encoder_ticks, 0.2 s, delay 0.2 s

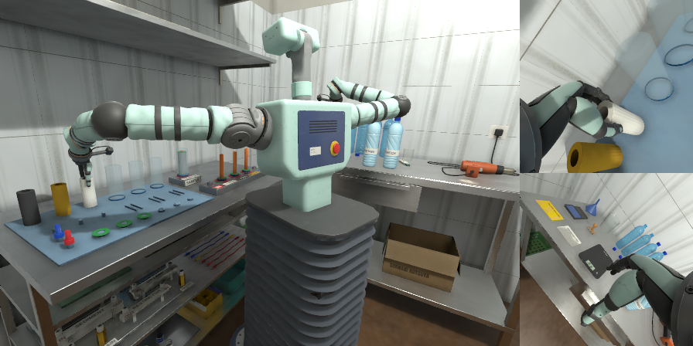R joints 110 139 -81 135 -140 119 -145, 270 -504 314, 0 -1 -100, 50 -87 1, 81, tips 13 -10 103, 18 89 104, 3 90 105. L joints 47 90 -54 73 111 -45 11, 527 577 103, 0 0 -100, -100 -8 0, 33, tips 13 -14 104, 21 -59 105, 6 -60 105. Torso joints 254. Base. Camera -540 632 393, 75 -61 -26, -62 -78 3
3302,3628,1128,3588,450,3398,396,81,13,-10,103,18,89,104,3,90,105,2583,3073,1432,2879,3310,1534,2167,33,13,-14,104,21,-59,105,6,-60,105,254,0,0,2048

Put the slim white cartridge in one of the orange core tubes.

3302,3628,1127,3588,451,3398,396,81,13,-10,103,18,89,104,3,90,105,2639,3129,1456,2935,3332,1435,2236,18,15,-42,97,19,-45,101,5,-46,100,254,0,0,2048
